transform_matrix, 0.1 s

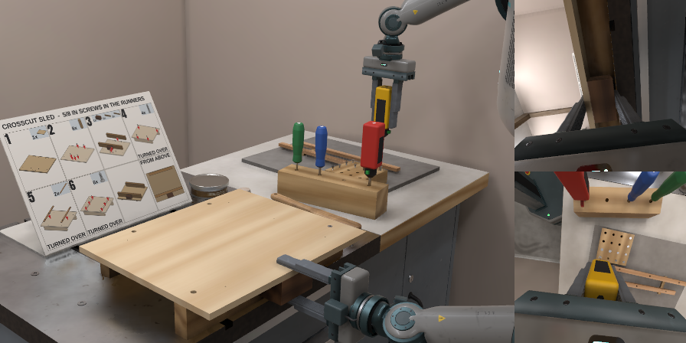R 305 -678 183, 1 2 -100, 87 -50 0, 42. L 464 -29 42, 85 -52 0, 0 0 -100, 59. Base. Camera 310 1064 624, 18 -93 -32, -98 -19 1
right matrix: 0.498 0.867 0.015 0.305 0.867 -0.498 0.022 -0.678 0.026 0.002 -1.000 0.183; gripper: 0.042
left matrix: -0.524 -0.004 0.851 0.464 -0.851 0.001 -0.524 -0.029 0.001 -1.000 -0.004 0.042; gripper: 0.059
base: 0.000 0.000 0.000

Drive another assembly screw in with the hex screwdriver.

right matrix: 0.499 0.866 0.014 0.305 0.866 -0.499 0.022 -0.679 0.026 0.002 -1.000 0.218; gripper: 0.032
left matrix: -0.528 -0.001 0.849 0.464 -0.849 0.001 -0.528 -0.029 0.000 -1.000 -0.001 0.043; gripper: 0.020
